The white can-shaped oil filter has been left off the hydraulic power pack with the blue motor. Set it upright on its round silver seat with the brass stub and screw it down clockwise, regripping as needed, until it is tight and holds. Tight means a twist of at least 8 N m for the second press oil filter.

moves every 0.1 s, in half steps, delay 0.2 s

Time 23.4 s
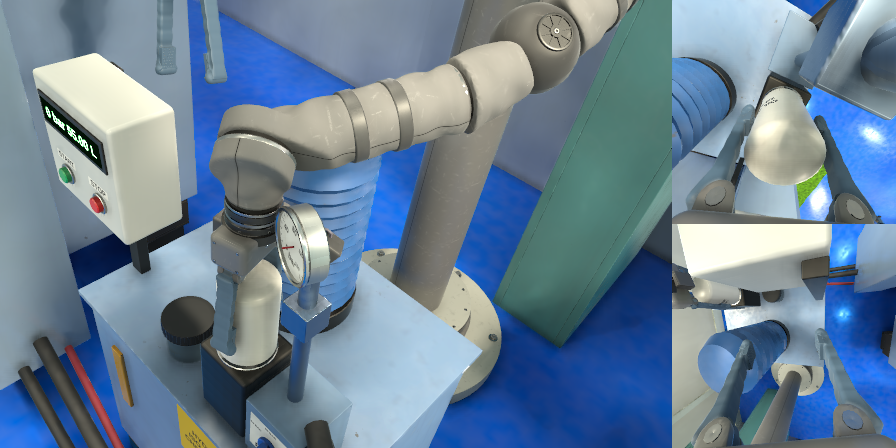C542 R459603439507594466423527558096e451528543 L489649367499600497452497412091e563563402

L500500500499620496500e499492494
L500500500497636495495e499492496
L502500500497640493500
L502500498495640493500
L502500498495640493500
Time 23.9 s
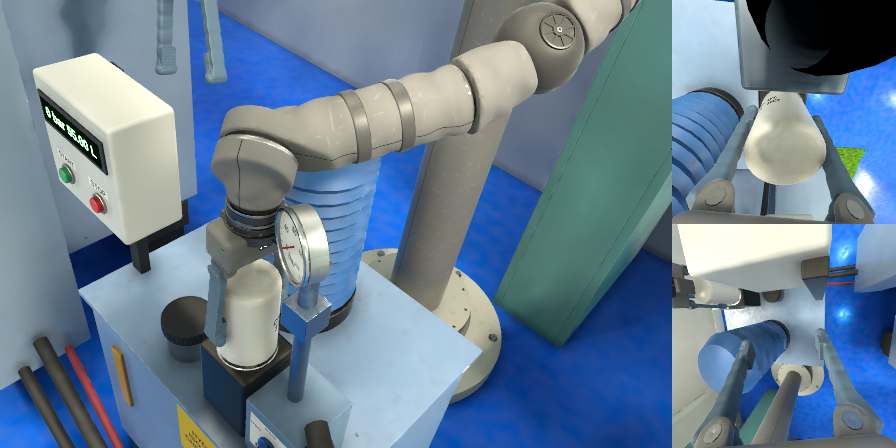C542 R459603439507594466423527558096e451528543 L489649367498600498419497442081e564562401

L502500498493640492500
L502500498494640491500
L502500498492640490500
L502500498490640490500
L503500496488640491500
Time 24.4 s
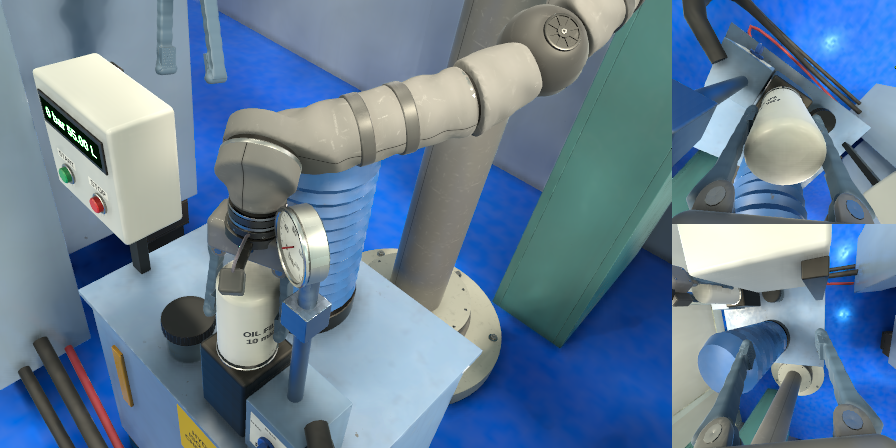C542 R459603439507594466423527558096e451528543 L489649367496600500409497541081e565562401

L503502496488640491500e491492502
L503502496485634493500e494494501
L501502496485594495500
L501500496485550495500
L501500496484518497500
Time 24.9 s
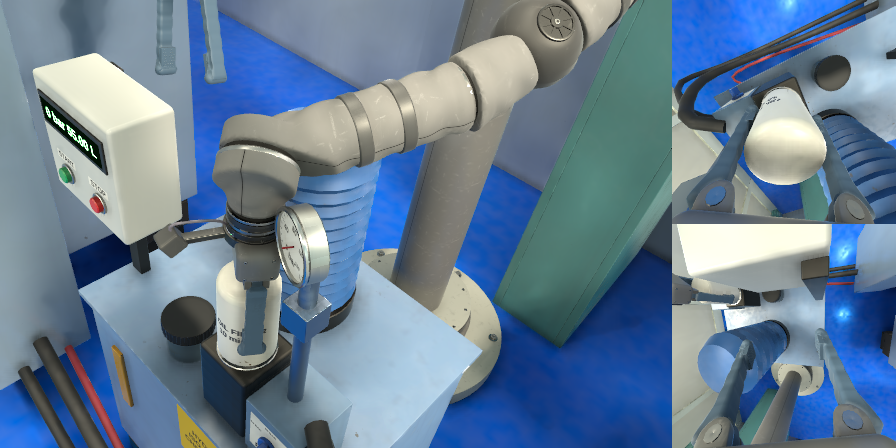C542 R459603439507594466423527558096e451528543 L489649367497600503488497599081e563560401

hold
hold
hold
L501500496486496499511
L501500496486486499500
L501500496486448499500
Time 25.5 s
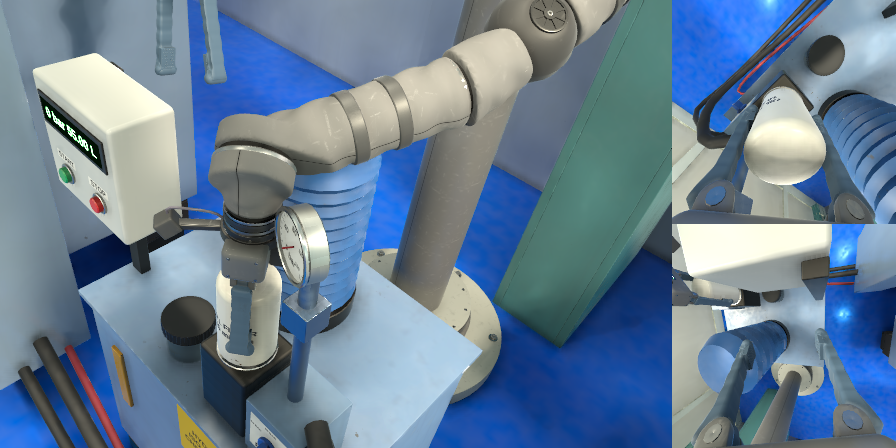C542 R459603439507594466423527558096e451528543 L489649367499600503509497600081e561559402

L501502496488408499500
L496502497491378502500
L496502497495368503500
L498500500497364504500
L498500500499364504500
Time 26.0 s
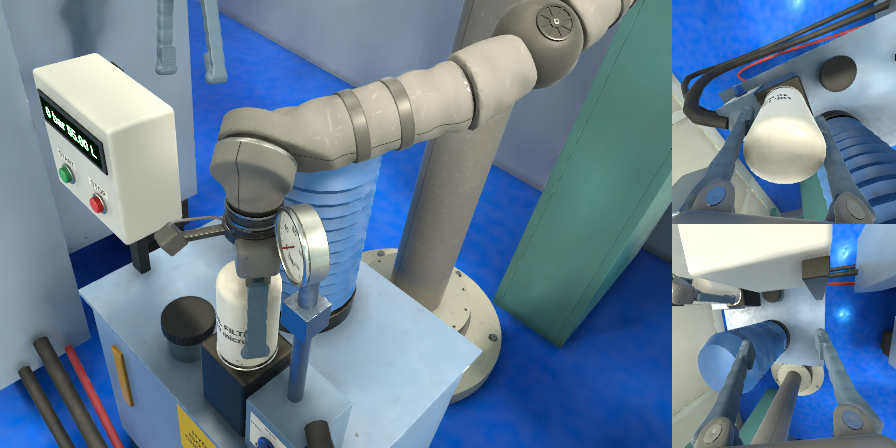C542 R459603439507594466423527558096e451528543 L490649367499600498466501594092e563561401

L500500500501362504500e500498498
L500500500501362504500
L500500500501364504500
L500502500501364504500
L500500500501364506500
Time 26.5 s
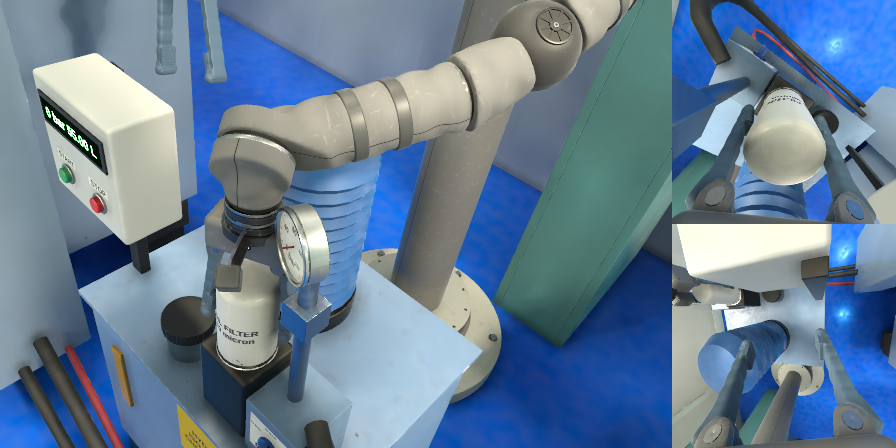C542 R459603439507594466423527558096e451528543 L489649367499600497402500521092e563561402

L500500500501364506500
L500500500501364506500
L500500500501370504486
L500500500502404502500e498496500
L500500500502452502500
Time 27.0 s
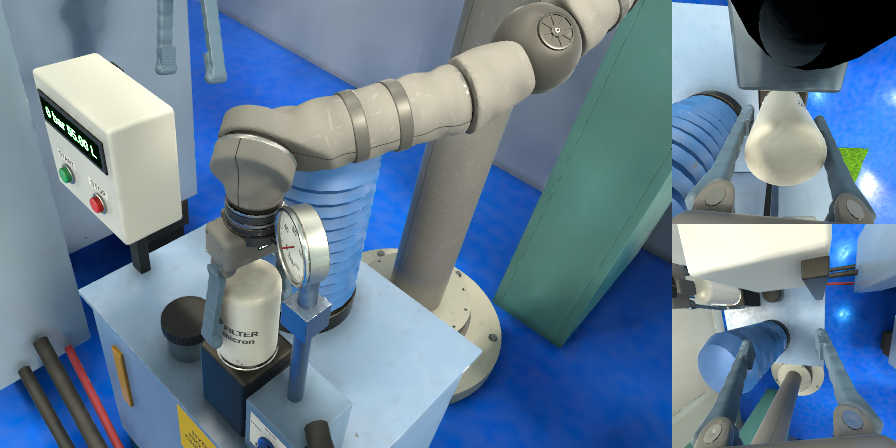C542 R459603439507594466423527558096e451528543 L489649367499600496430497429092e564563402

L500500500500522500500
L500500500500582498500
L500500500499620496500
L500500500497636493500
L500500500497640493495
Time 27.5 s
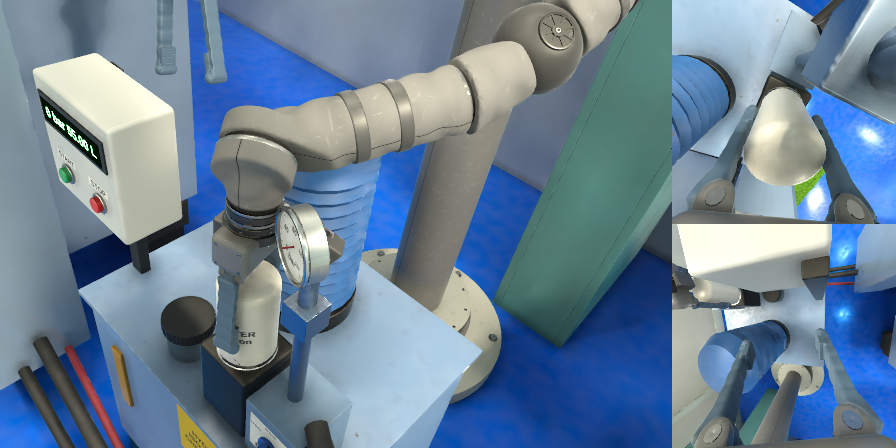C542 R459603439507594466423527558096e451528543 L489649367498600497447496415082e564562402

L500500500497640493500
L502500500496640491500
L502500500494640491500
L502500500492640490500e489488502
L502500500492640490500
